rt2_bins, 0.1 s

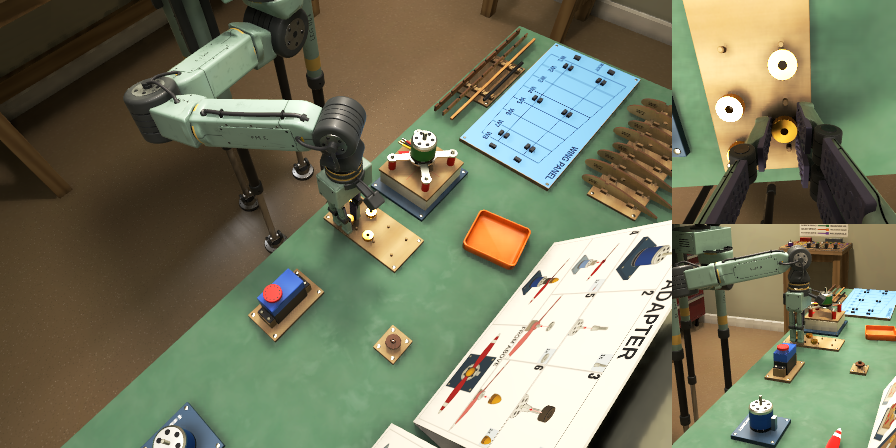R 672 -120 890, 0 0 -100, 14 -99 0, 21. Camera 1095 -364 1648, -47 24 -85, 56 83 -8

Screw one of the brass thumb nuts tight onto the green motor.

0 128 128 140 128 128 131 222
